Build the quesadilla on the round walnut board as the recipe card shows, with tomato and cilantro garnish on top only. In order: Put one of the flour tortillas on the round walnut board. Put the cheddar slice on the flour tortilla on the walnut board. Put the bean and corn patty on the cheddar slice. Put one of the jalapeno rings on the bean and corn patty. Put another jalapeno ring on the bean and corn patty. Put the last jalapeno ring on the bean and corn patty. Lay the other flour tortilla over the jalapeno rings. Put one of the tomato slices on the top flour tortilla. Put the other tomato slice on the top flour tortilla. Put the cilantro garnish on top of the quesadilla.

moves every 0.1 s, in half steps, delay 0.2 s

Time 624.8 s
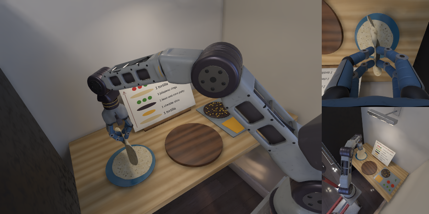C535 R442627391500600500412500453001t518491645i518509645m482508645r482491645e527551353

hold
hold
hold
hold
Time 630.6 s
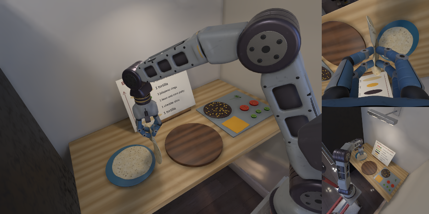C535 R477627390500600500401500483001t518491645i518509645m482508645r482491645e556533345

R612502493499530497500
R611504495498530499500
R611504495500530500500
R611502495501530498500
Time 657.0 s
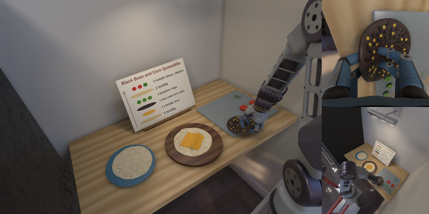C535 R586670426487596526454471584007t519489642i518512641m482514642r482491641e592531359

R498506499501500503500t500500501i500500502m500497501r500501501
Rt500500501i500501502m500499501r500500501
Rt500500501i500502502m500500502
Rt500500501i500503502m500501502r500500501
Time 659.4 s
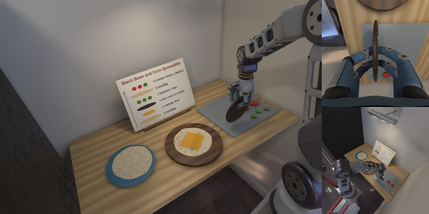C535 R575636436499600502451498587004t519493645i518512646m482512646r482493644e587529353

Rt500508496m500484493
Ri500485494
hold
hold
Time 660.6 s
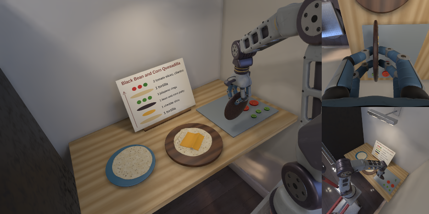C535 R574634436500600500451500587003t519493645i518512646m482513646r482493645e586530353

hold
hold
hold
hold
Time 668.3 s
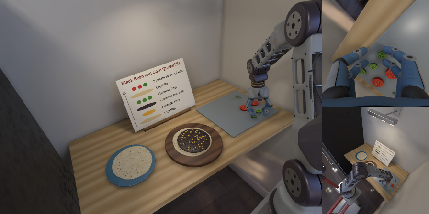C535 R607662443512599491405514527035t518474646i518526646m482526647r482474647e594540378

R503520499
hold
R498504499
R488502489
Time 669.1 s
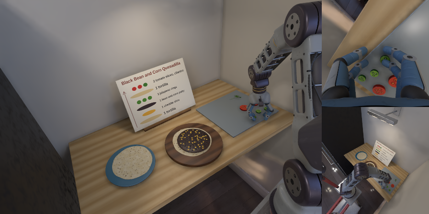C535 R605667441512599491405514527035t518474646i518526646m482524646r482474647e594540379

R439502446500500500500m500504501
R435502444
R435500441
R436500442
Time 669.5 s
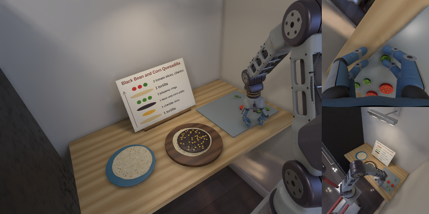C535 R593667430512599492405514527035t518474646i518526646m482525646r482474647e587536371

R437502445
R441502450m500503501
R448502454
R457500462
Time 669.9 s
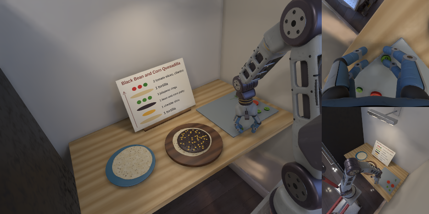C535 R581667420512599492405514527035t518474646i518526646m482526646r482474647e584534365

R466500471
R481500485
hold
R502492501494500503500m500502501
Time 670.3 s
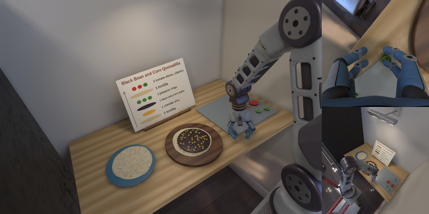C535 R571667412512599492405514527035t518474646i518526646m482527647r482474647e580532360

R498486503488502509500
R476488509481502517500m500501500
R458500513475502523500m500498499
R467520513472502525500
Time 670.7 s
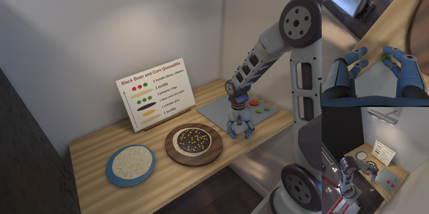C535 R571665412508599486404511527035t518474646i518526646m482528648r482474647e581533362

R490532510473502523500
R501526505482502515500
hold
hold
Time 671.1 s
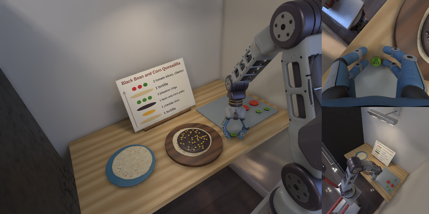C535 R565668414493595470404502527035t518474646i518526646m482527647r482474647e581537372

hold
Rt500501500i500499500m500498500r500503500
Rt500504500i500495500m500495500r500506500
Rm500495500
Rt500504500i500495500m500495500
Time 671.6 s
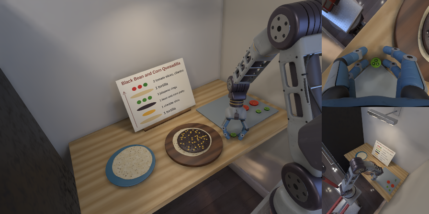C535 R565669414491594467404500527033t518476646i518524646m482525647r482476647e581538375

R499500502i500497499m500496499r500504499
Rt500501500i500499500m500499500r500501500
Rt500501500i500498500m500497499r500504499
Rt500502500i500497500m500496500r500505499
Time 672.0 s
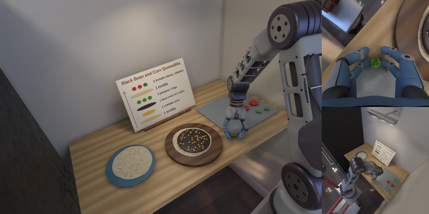C535 R565669414491594467404500528024t518479646i518520646m482521646r482479647e581538375

R502494501m500496499
R500488500t500500501i500501500m500499500r500501499
R500480500m500499500
R500474500t500499500
R500460500r500501500
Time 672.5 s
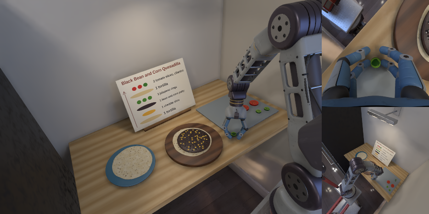C535 R565668414491594467404500528021t518481647i518518646m482521647r482480647e582538374

R500454500m500498499
R500468500
R500488500m500497499
hold
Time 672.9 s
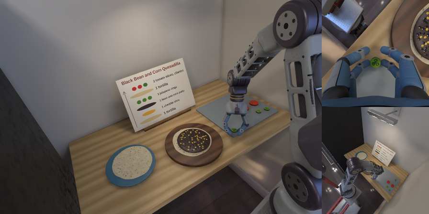C535 R565660414491594468404500528024t518480647i518520646m482521647r482479647e583535368

Rr500502499
Rr500503499
R487498502
R453492505
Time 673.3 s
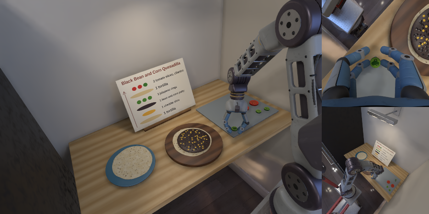C535 R565659414491594467404500528024t518480647i518520646m482520646r482479647e583535368

R420486507
R402486506
R397490507r500503500
R391494509
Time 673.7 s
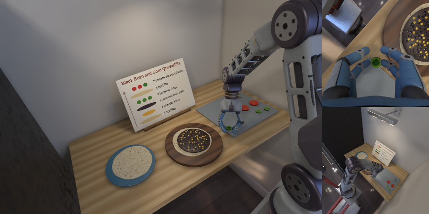C535 R554657415491594467404500527024t518480647i518520646m482520646r482479647e577536368

R388498509m500497500
R389502508r500503499
R401508508
R425522505r500503499
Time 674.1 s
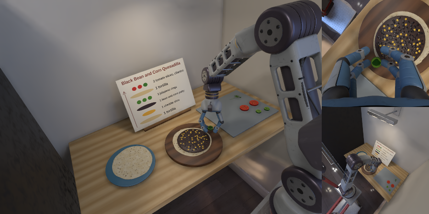C535 R535656417491594467404500527024t518480647i518520646m482520647r482480647e570538370

R454532504r500503499
R478532501
R495520501m500497499
R500510500r500503499
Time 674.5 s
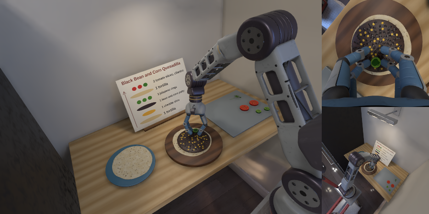C535 R518661418491594467404500527024t518480647i518520646m482520647r482480647e561543376

hold
hold
Rt500497500i500503500m500500499r500500499
Rt500494500i500506500m500504499r500496499
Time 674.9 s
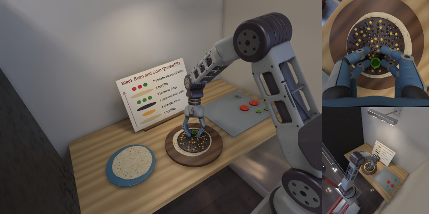C535 R518663418491594467404500527024t518480647i518520646m482520647r482480647e560544376

Rm500505499r500495499
Rm500505499r500494500
Rm500503500r500496501
Ri500501500m500502501r500498501
hold
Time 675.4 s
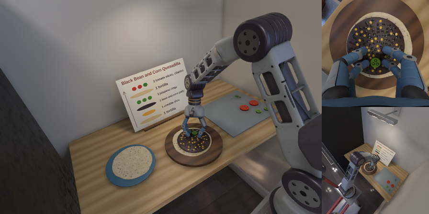C535 R518663418490594467404500527035t518474647i518525646m482525646r482475646e560544376

hold
hold
hold
R500492500
R500478500
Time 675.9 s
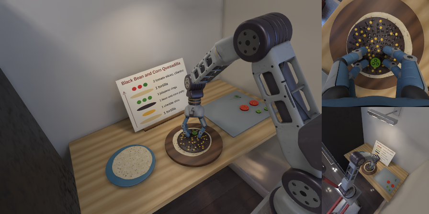C535 R518663418491594467404500527036t518474647i518526646m482526647r482474646e560544376

R503458502
R513440505
R531434514
R564456525502500497500
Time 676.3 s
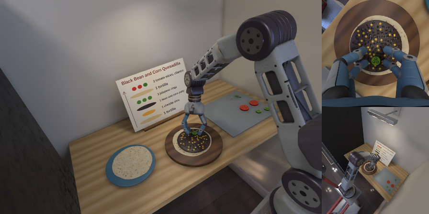C535 R519657418491594467404500527036t518474647i518526646m482526647r482474647e562542374

R591480534506498494500
R603494538507498492500
R603498538508500493500
R603502538508500493500
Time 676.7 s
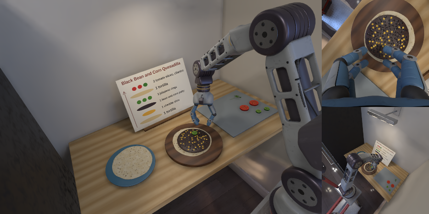C535 R533649423493595470404501527036t518474647i518526646m482526647r482474647e568539371

R603500538508500493500
R603500538507498492500
R603500538508498491500
R604500539509500492500
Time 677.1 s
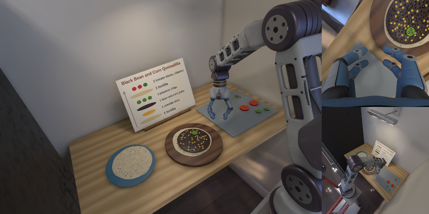C535 R554649431497597475404504527036t518474647i518526646m482526647r482474647e576537371

R604500539509500492500
R603500538508498493500
R601500537507498492500
R603500538508500491500
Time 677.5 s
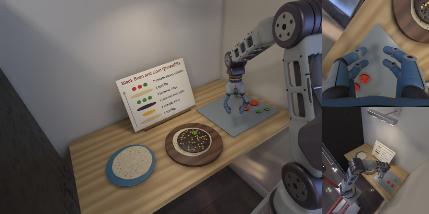C535 R578649440502598481404507527036t518474647i518526646m482526647r482474647e585537373

R603504538509500492500
R601514537509500492500
R593524535508500493500
R577538531507498492500
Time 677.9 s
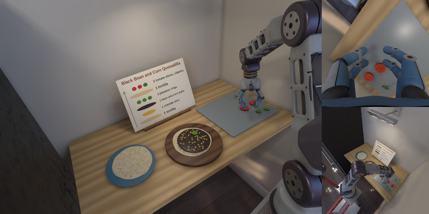C535 R596650447507599486404510527036t518474647i518526646m482526647r482474647e590538375

R559540522506498494500
R539534516505500496500
R526520508504500498500
R511510504
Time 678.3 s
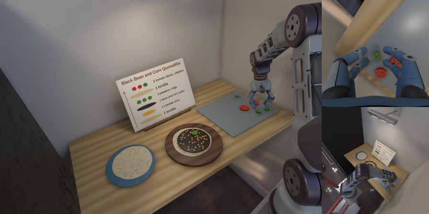C535 R611657452511599490405513527036t518474647i518526646m482526647r482474647e596542381

hold
hold
hold
R512516495
R524530491
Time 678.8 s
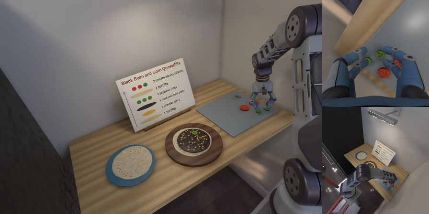C535 R614659453512599491405514527036t518474647i518526646m482526647r482474647e597543383

R524536491
R513530494
R505524499
R502518501
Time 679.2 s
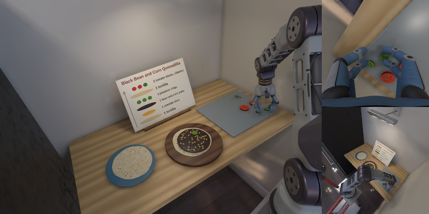C535 R617664452511599491405513527036t518474647i518526646m482526647r482474647e599544384

hold
R498504499
R488502489
R475502476
